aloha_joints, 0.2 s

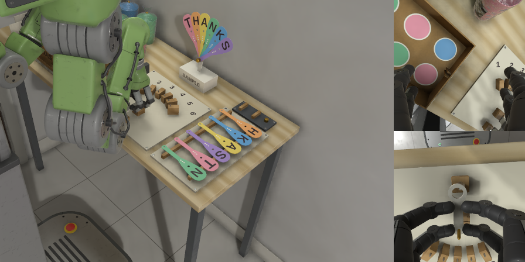R joints -36 -22 49 86 118 149 66, 357 -1 829, 0 -1 -100, 4 100 -1, 7, tips 18 -13 130, 18 10 130, -18 12 131, -18 -14 130. L joints 10 -31 48 112 123 150 -120, 404 233 912, 28 -3 -96, 59 -78 20, 126, tips 18 74 147, 18 -74 147, -18 -74 147, -18 74 147. Torso joints 697. Base. Camera -287 -766 1671, 57 45 -68, 68 -72 9
[0.166, -0.538, 0.841, 1.952, 2.148, 2.616, -2.100, 1.00, 0.018, 0.074, 0.147, 0.018, -0.074, 0.147, -0.018, -0.074, 0.147, -0.018, 0.074, 0.147, -0.620, -0.381, 0.847, 1.509, 2.066, 2.607, 1.158, 0.06, 0.018, -0.013, 0.130, 0.018, 0.010, 0.130, -0.018, 0.012, 0.131, -0.018, -0.014, 0.130, 0.697, 0.000, 0.000, 0.000]

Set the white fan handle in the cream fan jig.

[0.166, -0.539, 0.840, 1.953, 2.149, 2.616, -2.100, 1.00, 0.018, 0.074, 0.147, 0.018, -0.074, 0.147, -0.018, -0.074, 0.147, -0.018, 0.074, 0.147, -0.632, -0.376, 0.816, 1.525, 2.099, 2.576, 1.168, 0.00, 0.018, -0.009, 0.127, 0.018, 0.003, 0.126, -0.018, 0.004, 0.127, -0.018, -0.005, 0.126, 0.697, 0.000, 0.000, 0.000]
